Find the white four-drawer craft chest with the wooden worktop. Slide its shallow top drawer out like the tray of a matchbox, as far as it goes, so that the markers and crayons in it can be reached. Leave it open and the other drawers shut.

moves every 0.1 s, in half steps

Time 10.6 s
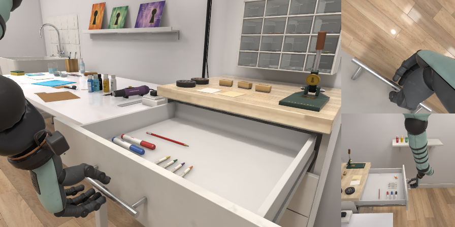C517 R468571337558544568471590467025t515526624i522566625m505565625r488565621l469563609e413478365

R480484478t500489501i501510501m500511500r499511500l498510501
R467474463t500490501i501510501m500510501r499510500l498512500
R455466447t500490501i501510501m500509501r499510500l497513500
R449464443t500489500i501511500m500510500r499511500l498512500
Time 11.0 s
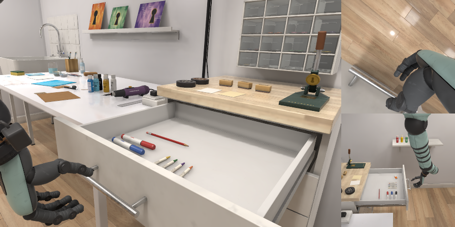C517 R460565328559544568471590467051t515513625i523578626m505578625r486579622l465579610e410476360

R457468450t500489500i501511500m500511500r499511500l498511500
R471478467t500489500i501511500m500511500r499511500l498509499
R485488484t500489500i501510500m500511500r499511500l498508498
Rt500489500i501510500m500511500r499510500l498508497
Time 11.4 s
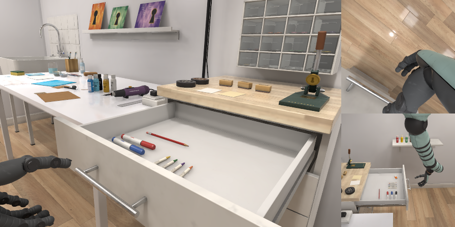C517 R455560321558544568471590467079t515498625i525592626m505593625r485593622l463591608e407472353

Rt500489499i501510500m500511500r499510500l498509496
Rt500491498i501508500m500511500r499508500l498509496
Ri501507499m500508500r499507500l499507497
Rr499506500
